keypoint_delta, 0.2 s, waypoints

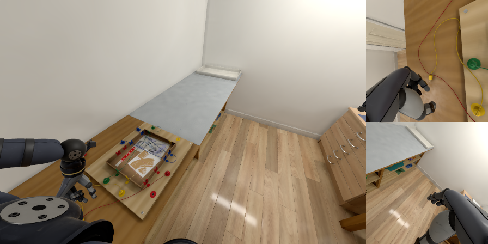R 430 164 195, 0 100 0, 34 0 94, 96, tips 15 -12 123, 21 106 124, 4 106 125, -13 107 122, -28 104 102. L -370 535 176, 44 85 -30, 89 -37 25, 14, tips 15 -27 124, 16 -67 126, 6 -44 74, -10 -40 66, -21 -39 59. Base. Head 20 40. Camera 1443, 0 64 77, 100 0 0

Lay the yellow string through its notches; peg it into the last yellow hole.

R500500500 L488506496501499499494497487t500500500i500500500m500500500r500500500l501500500 B500500500
